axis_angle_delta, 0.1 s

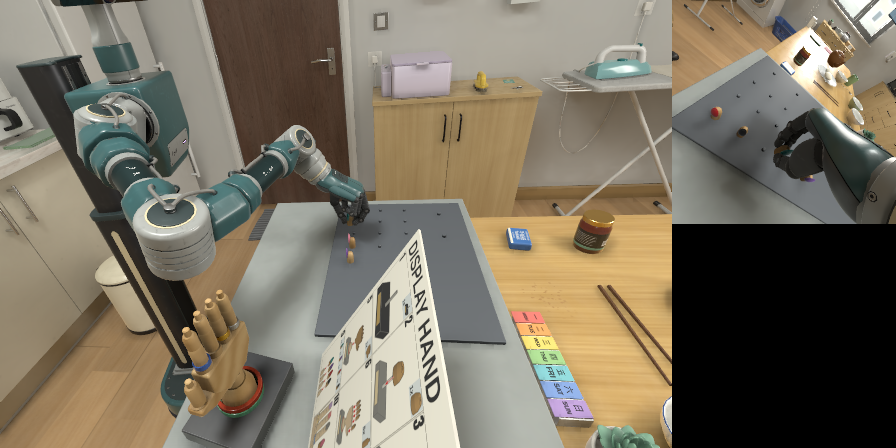R 525 -144 64, 1 0 -100, 100 -9 1, 8, tips 15 35 124, 24 57 125, 6 59 125, -10 41 57, -21 41 52. Base. Camera 498 -838 513, -1 83 -55, 100 -5 -9

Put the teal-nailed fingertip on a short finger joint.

position: -1.7 -3.6 3.3; rotation: 0.00 -0.01 -1.00 2.0; gripper: 0.0; thumb: 0.1 0.6 -0.1; index: -0.1 -0.4 -0.1; middle: 0.0 -0.3 -0.1; ring: -0.1 0.1 -0.1; little: 0.0 0.0 0.0
base: 0.0 0.0 0.0
